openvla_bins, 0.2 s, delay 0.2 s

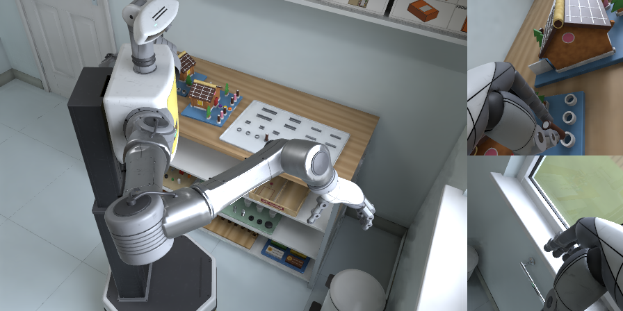R 244 146 975, -4 72 69, 100 1 5, 104, tips 9 -10 133, 25 112 135, 7 113 135, -11 113 131. L -315 -402 2128, 1 72 69, -100 3 -1, 2, tips 16 -36 134, 17 -61 136, 7 -48 68, -11 -46 60. Base. Camera 1265, 4 -72 -69

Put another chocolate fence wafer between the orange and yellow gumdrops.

128 128 128 128 128 128 255 128 128 128 128 128 128 128 128 128 128 128 128 128 134 133 127 127 128 0 128 128 128 128 128 128 128 128 128 128 128 128 128 128 128
